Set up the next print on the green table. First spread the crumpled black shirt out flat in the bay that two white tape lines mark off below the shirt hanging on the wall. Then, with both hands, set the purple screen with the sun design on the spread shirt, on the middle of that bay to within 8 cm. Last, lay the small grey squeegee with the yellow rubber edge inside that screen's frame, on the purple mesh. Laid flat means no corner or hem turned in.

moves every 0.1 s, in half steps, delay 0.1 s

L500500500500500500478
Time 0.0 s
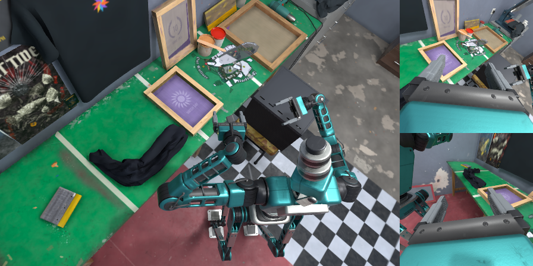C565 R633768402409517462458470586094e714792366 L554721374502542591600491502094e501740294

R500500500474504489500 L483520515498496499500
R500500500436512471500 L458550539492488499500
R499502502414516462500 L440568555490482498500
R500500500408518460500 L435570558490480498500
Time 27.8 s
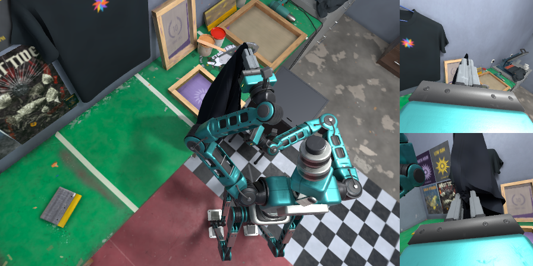C565 R569739377419458541545500589015e680749383 L554651392477500597597500523002e524711341

R500500500500500500495
R500500500500500500495
hold
hold
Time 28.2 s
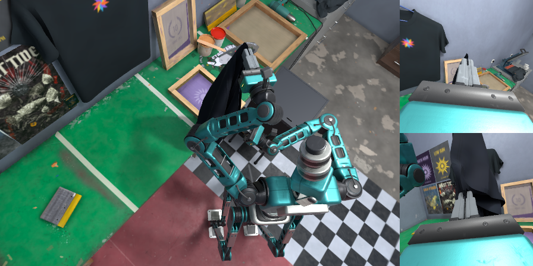C565 R569739378419458541545500589007e680749383 L554651392477500597597500523002e524711341

hold
hold
hold
hold
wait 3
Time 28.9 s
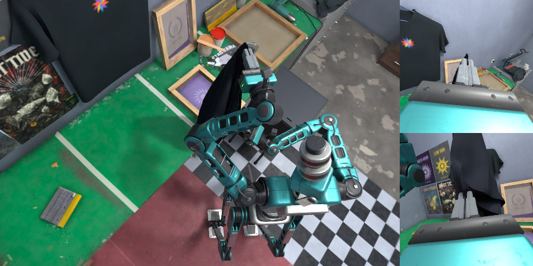C565 R569739378419458541545500589007e680749383 L554651392477500597597500523002e524711341

hold
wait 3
Re496478498
Re494460498
R498498499e491460496 L498498499
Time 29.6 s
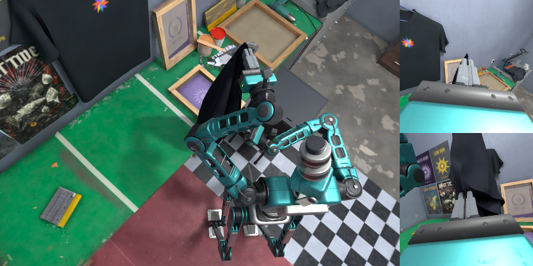C565 R569739378419458541545500589007e679745383 L554651392477500597597500523002e524711341

R492472510499498497500e503464497 L466502508502496501500
R483436525498496495500e509458495 L421506519504488502500
R477414534498496495500e512442492 L394508526506482502500
R477408534498496495500e512434488 L391508524506480502500
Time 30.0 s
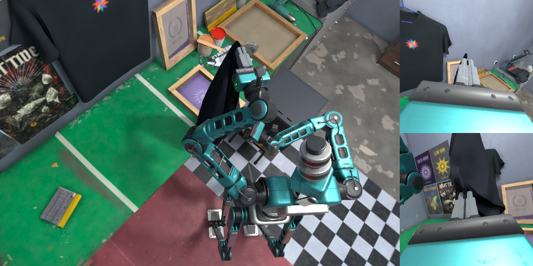C565 R567732380418460540544500590007e680738382 L545651394473499596596500527002e520714340

R479410535498496495500 L391506522505480504500
R479410535499494493500 L392506525503482503500
R477410534499494493500 L392508525504482502500
R479408535498496495500 L393508523506480502500
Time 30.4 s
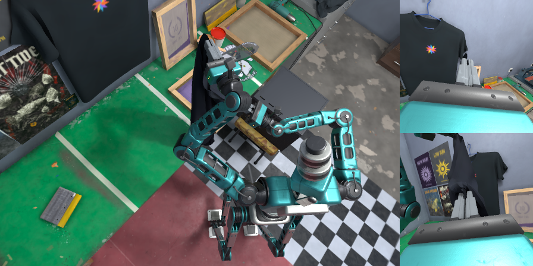C565 R562711388414464537540500592007e681724379 L521653400459496591591501541002e514721336

R478410532496496494500 L393508523506480502500
R478410532497494492500 L393508523506482502500
R477410534499494493500 L393508523505482504500
R477410536498496495500 L394508521505480504500
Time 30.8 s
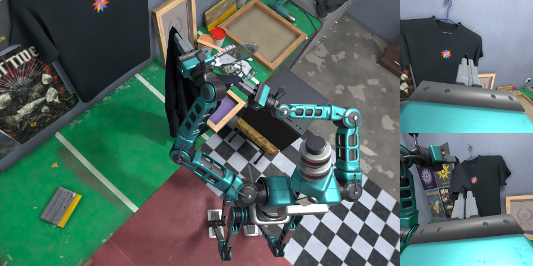C565 R556688397411470534536500593007e678710372 L493655406445491583584500555002e510727333

R477412534498496495500 L394508521504480502500
R479412535498496495500 L394506521504480502500
R481420531498496495500 L407506520505482504500
R483434525498498495500 L423506518505486504500
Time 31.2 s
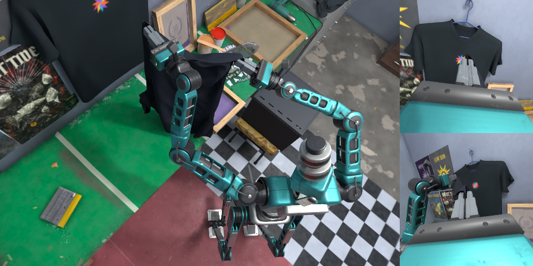C565 R551668404409474531533500595007e667701362 L470657411434488574574500567002e511727336

R486442524500498496500 L431504515504488502500
R491456516 L453502509502492501500
R497482507500500500500 L481502503
hold
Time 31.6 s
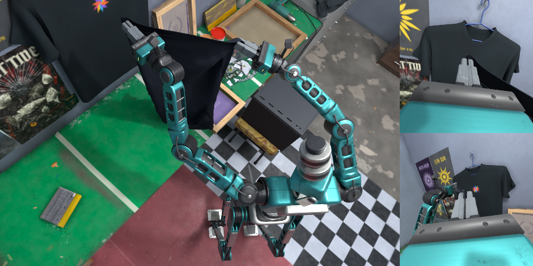C565 R548658408407477530531500595007e657701356 L457658414429486569569500572002e513726338

L502498501500498500500
hold
L500500500
hold
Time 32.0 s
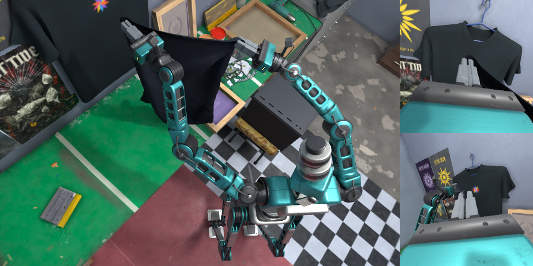C565 R548658409407477530531500595007e656701356 L457658414428486568569500573002e513726338

hold
hold
hold
hold
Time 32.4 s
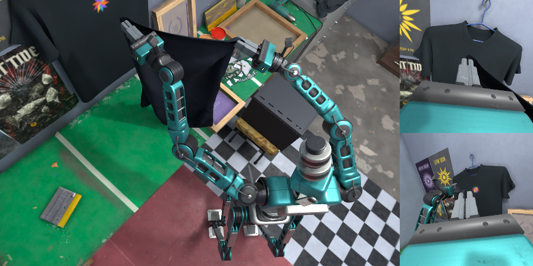C565 R548658409407477530531500595007e656701356 L457658414428486568569500573002e513726338

hold
hold
hold
hold
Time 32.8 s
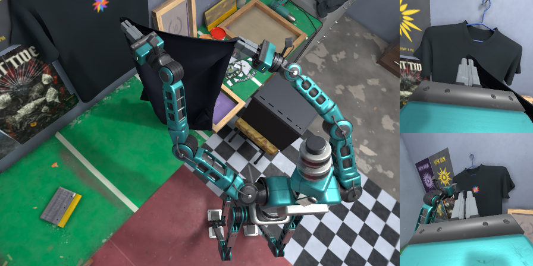C565 R549658409407477530531500595007e656701356 L457658414428486568569500573002e513726338

hold
hold
hold
hold
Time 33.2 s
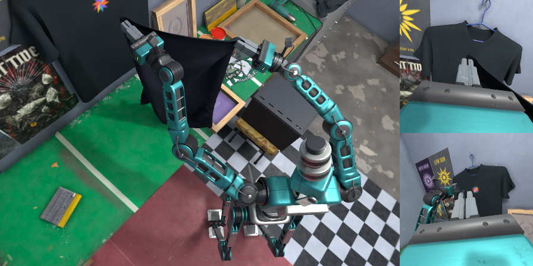C565 R549658409407477530531500595007e656701356 L457658414428486568569500573002e513726338

hold
hold
hold
hold
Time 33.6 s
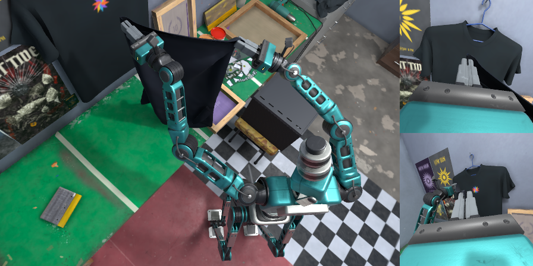C565 R549658409407477530531500595007e656701356 L457658414428486568569500573002e513726338

hold
hold
hold
hold
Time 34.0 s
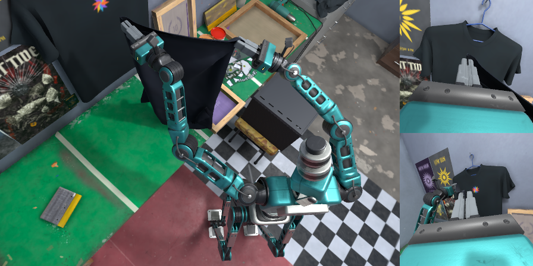C565 R549658409407477530531500595007e656701356 L457658414428486568569500573002e513726338

hold
hold
hold
hold
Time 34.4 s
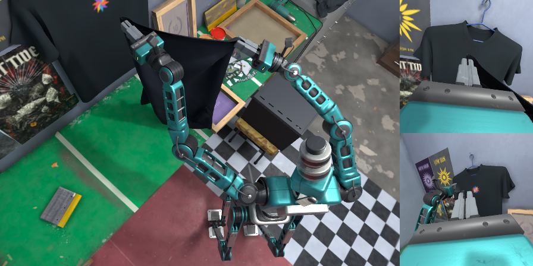C565 R549658409407477530531500595007e656701356 L457658414428486568569500573002e513726338

hold
hold
hold
hold
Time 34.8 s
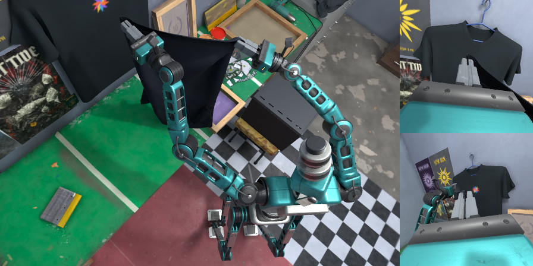C565 R549658409407477530531500595007e656701356 L457658414428486568569500573002e513726338

hold
hold
hold
hold
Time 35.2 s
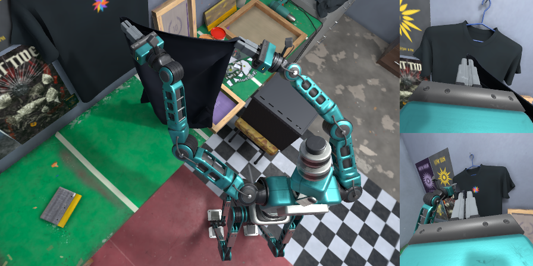C565 R549658409407477530531500595007e656701356 L457658414428486568569500573002e513726338

hold
hold
hold
hold
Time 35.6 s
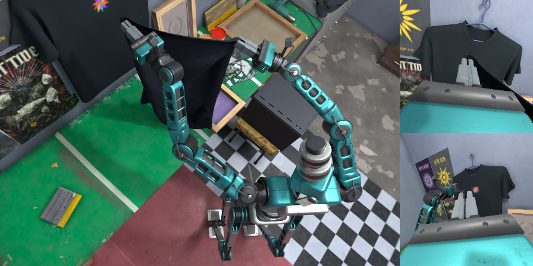C565 R549658409407477530531500595007e656701356 L457658414428486568569500573002e513726338

R500542506499500493500 L498542506496500494500
R499584513496502488500 L497586512491502490500e471540475
R502594520495506487500 L502600527489504489500
R508584523495508487500 L511594537489506489500
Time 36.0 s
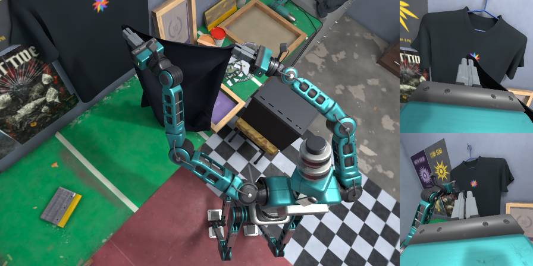C565 R548670411407483532532500595007e660701359 L457670416428492569569500572002e510731335

R515572526493510484500 L521584548490508492500
R521564528493512484500 L526580558490510492500
R522558526493512484500 L528574563490510492500
R525556530493514486500 L530572564492510492500
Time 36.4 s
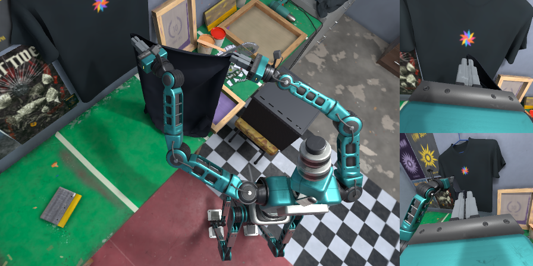C565 R553687417409497541541500591007e667698359 L462691430433504574575500567002e508739335

R525556530493514486500 L532572565492512492500
R522552526495512487500 L528566559492512492500
R514530514498508490500 L518540535
L506512511
